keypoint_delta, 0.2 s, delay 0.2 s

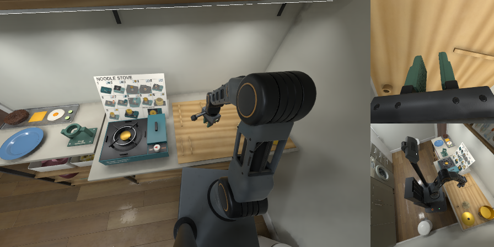R 135 595 415, -2 100 1, -53 -2 85, 24. Base. Camera 715, 0 82 57, 100 0 0

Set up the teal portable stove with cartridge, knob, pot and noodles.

R609504556483501497525500510
